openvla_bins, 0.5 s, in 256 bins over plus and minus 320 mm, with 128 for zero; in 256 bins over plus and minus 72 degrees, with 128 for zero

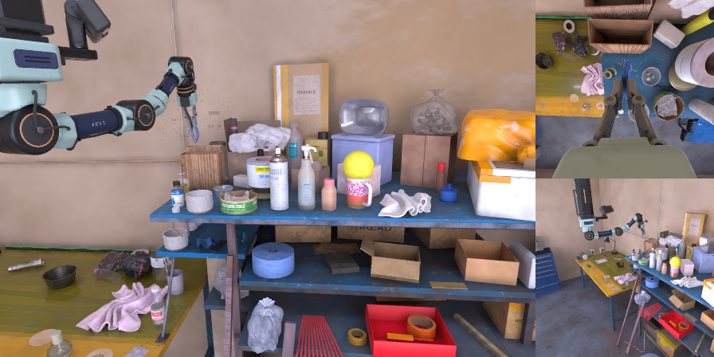R -309 -227 1459, 6 82 57, 100 -1 -8, 7. Base. Camera 1703, -4 -97 -24

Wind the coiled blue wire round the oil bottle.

127 135 130 128 127 128 17 128 128 128
